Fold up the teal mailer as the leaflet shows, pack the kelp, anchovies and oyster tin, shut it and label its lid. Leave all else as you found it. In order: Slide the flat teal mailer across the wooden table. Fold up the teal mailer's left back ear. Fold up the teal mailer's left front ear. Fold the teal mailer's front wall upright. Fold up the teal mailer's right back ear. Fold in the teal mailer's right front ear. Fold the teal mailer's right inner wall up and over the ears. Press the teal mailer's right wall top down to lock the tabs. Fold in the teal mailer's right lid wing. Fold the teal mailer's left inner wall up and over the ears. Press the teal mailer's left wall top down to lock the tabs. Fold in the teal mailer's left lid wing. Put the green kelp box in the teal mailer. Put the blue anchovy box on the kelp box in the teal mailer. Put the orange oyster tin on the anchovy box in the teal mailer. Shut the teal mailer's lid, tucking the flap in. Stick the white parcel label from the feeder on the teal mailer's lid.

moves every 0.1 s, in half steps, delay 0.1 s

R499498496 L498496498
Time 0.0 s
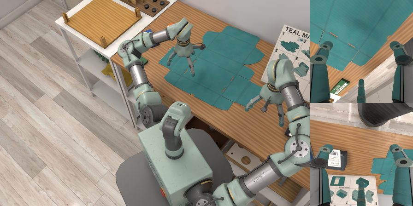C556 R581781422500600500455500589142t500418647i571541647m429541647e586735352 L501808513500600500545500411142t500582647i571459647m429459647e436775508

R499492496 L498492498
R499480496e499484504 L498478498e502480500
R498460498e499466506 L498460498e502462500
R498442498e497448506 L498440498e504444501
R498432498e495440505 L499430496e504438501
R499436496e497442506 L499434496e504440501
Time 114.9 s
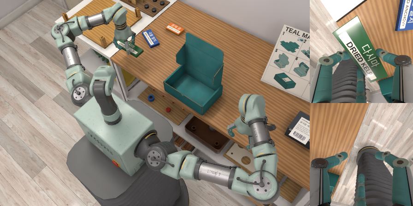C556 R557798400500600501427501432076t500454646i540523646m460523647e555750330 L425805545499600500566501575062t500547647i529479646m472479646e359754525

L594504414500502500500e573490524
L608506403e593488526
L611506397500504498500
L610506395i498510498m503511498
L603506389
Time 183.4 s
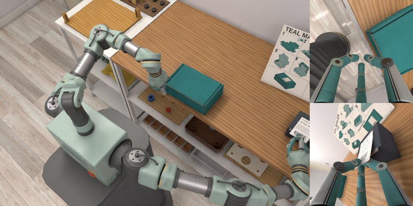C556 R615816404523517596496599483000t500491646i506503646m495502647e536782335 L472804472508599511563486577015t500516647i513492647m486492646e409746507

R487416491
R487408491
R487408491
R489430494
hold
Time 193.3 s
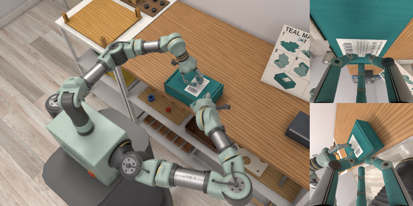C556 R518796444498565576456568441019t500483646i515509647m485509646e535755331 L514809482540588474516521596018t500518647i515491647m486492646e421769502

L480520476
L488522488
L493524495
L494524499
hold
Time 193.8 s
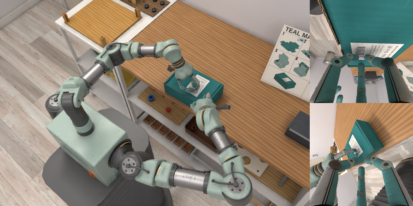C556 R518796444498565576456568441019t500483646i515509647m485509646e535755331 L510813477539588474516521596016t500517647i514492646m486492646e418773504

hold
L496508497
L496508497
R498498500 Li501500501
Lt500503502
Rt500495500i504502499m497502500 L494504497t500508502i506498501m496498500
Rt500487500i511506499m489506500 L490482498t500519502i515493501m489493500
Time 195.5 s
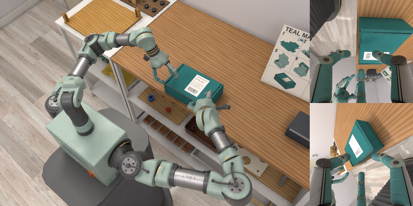C556 R518796444498565576456568441060t500462646i533519647m467519646e535755331 L480798486540588474516521596060t500538647i533481647m467481646e393768517

L444482514
hold
hold
hold
hold
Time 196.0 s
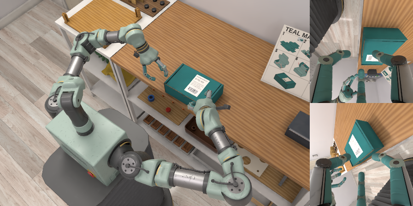C556 R518796444498565576456568441060t500462646i533519647m467519646e535755331 L471796489539588474516522596060t500538647i533481647m467481646e382766519

hold
hold
R496496499
R496496499
hold
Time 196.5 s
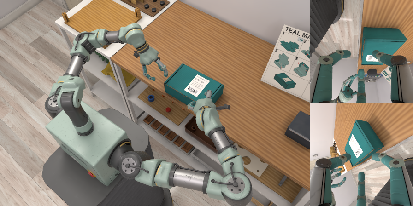C556 R518796444498565576456568441060t500462646i533519647m467519646e535755331 L471796489539588474516522596060t500538647i533481647m467481646e382766519

hold
hold
hold
hold
hold
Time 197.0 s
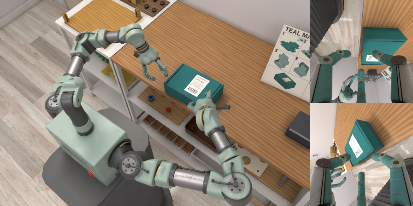C556 R518796444498565576456568441060t500462646i533519647m467519646e535755331 L471796489539588474516522596060t500538647i533481647m467481646e382766519

done
